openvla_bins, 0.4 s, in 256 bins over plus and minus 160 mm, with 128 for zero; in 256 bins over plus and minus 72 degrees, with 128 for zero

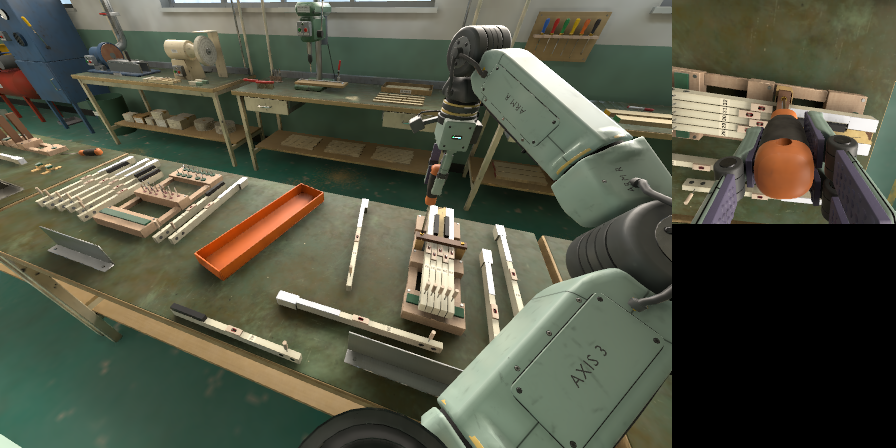R 230 -96 565, 0 75 66, 19 -65 74, 31. Base. Camera 539, 0 -76 -65

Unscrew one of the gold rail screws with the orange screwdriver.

129 129 126 128 60 69 45 128 128 128
